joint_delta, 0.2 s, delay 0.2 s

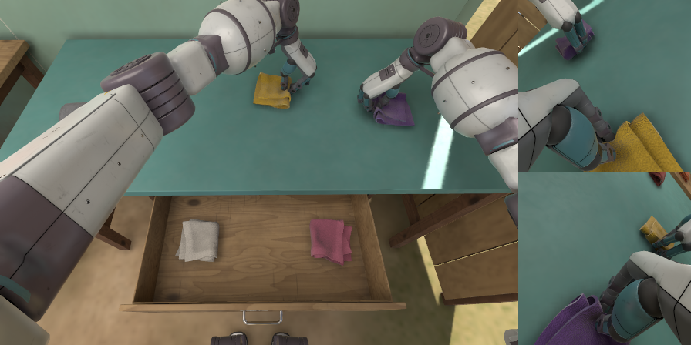R joints 62 41 -32 77 70 -84 -79, 774 -376 827, 18 -26 -95, 2 96 -26, 3, tips 20 42 154, 30 67 155, 6 65 154. L joints 89 1 -69 40 79 -72 -68, 860 -107 827, 11 24 -96, 14 96 25, 5, tips 21 -39 155, 31 -64 155, 5 -65 155. Torso joints 491. Base. Head 0 60. Camera 174 0 1440, 50 0 -87, 0 -100 0

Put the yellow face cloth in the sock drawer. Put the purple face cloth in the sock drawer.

R502502502502502496501497t504523492i499487495m500493497 L502506502511500495504495t503474492i498516494m501507496 B500500500 E500501
